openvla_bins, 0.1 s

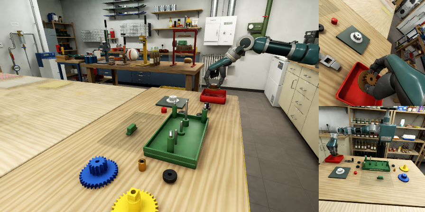R 271 -105 817, 0 93 37, -93 -14 35, 25, tips 15 28 124, 24 69 125, 6 65 125, -10 42 56, -22 42 51. Base. Camera 290, -1 -93 -37

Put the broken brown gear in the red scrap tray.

131 130 134 128 128 128 26 128 128 128 128 128 128 128 128 128 128 128 128 128 128 128 128 128 128
